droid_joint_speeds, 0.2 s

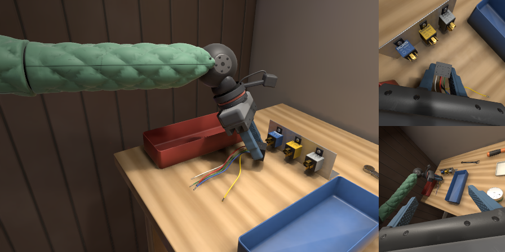R joints 29 55 -47 127 42 -32 -135, 687 -130 327, 62 68 -39, 53 -73 -43, 110. L joints 38 30 -38 67 64 -62 -41, 945 282 43, 31 -41 -86, -80 -60 0, 29. Torso joints 888. Camera 554 -67 373, 46 75 -48, 85 -52 0

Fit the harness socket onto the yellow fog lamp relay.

[0.00, 0.00, 0.00, 0.00, 0.00, 0.00, 0.00, 0.00, -0.16, -0.06, 0.02, 0.34, -0.94, 0.24, 1.71, 0.82, 0.000]
